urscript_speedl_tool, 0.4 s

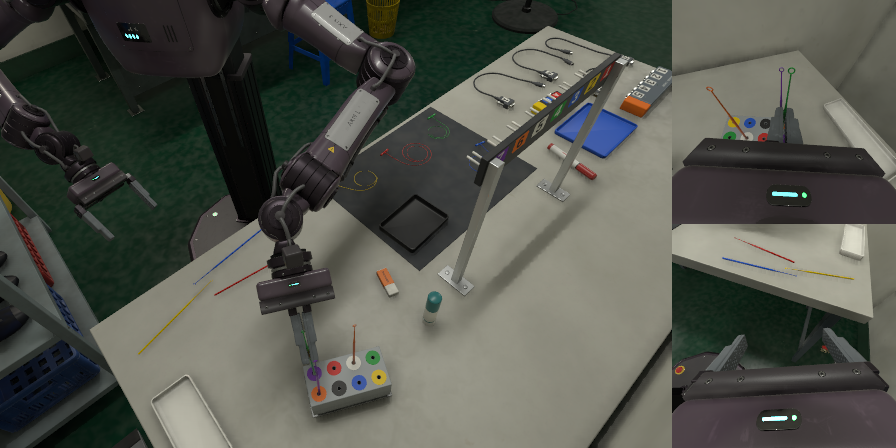R -491 718 582, 63 61 -48, -47 -19 -86, 110. L -70 624 233, 19 50 -84, -98 0 -22, 2. Camera 772, -4 79 61, 100 5 0

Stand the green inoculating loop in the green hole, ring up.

speedl(in_tool([0.000, 0.000, 0.000, 0.00, 0.00, 0.00]), a=5) # right
rq_move(0) # right
speedl(in_tool([0.072, -0.045, -0.077, 0.00, 0.00, 0.00]), a=5) # left
rq_move(254) # left
